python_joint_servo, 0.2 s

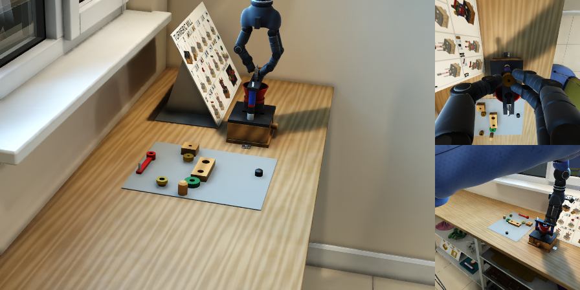R joints 116 42 -125 102 -72 15 -39, 772 -328 191, -2 -3 -100, -100 -8 3, 17, tips 0 -21 176, 15 18 178, -15 18 177. Torso joints 642. Base. Camera 261 1483 814, 29 -86 -42, -94 -35 6
arm.servo_j([2.027, 0.740, -2.179, 1.777, -1.259, 0.267, -0.675])
arm.gripper.move(0.017)
arm.move_thumb(0.000, -0.021, 0.176)
arm.move_index(0.015, 0.018, 0.178)
arm.move_middle(-0.015, 0.018, 0.177)
torso.move(0.642)
base.move(0.000, 0.000, 0.000)

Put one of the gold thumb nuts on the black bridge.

arm.servo_j([2.026, 0.741, -2.180, 1.777, -1.258, 0.265, -0.674])
arm.gripper.move(0.021)
arm.move_thumb(0.000, -0.024, 0.176)
arm.move_index(0.015, 0.021, 0.178)
arm.move_middle(-0.015, 0.021, 0.177)
